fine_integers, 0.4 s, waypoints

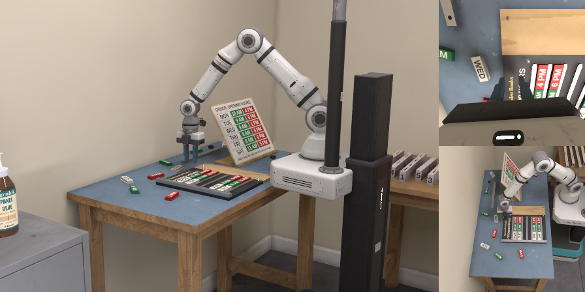R 542 229 62, 0 0 -100, -98 -20 0, 29. Base. Camera -1015 1860 669, 63 -74 -24, -76 -65 0
54185,22877,6166,24373,-19798,1,2893,0,0,0

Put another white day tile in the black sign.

62593,22736,5662,25249,-18742,-42,2893,12,0,0
